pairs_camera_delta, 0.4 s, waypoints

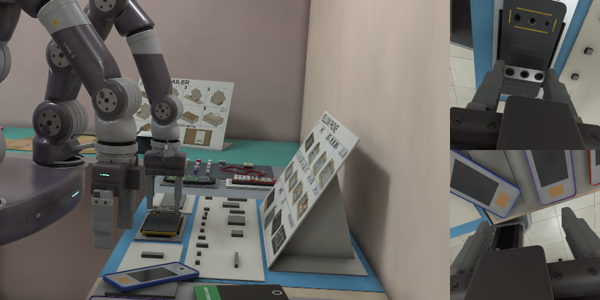R -185 136 1008, -5 98 19, -18 18 -97, 94. L -144 127 1410, -5 98 18, 100 6 -1, 54. Base. Camera 455, 5 -98 -19

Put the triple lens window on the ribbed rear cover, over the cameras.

R: position x=+0 y=+0 z=+0 rotation rx=-0.1 ry=+0.0 rz=+0.0 | L: position x=-1 y=+5 z=+59 rotation rx=+0.6 ry=+0.0 rz=-0.1 grip=-2
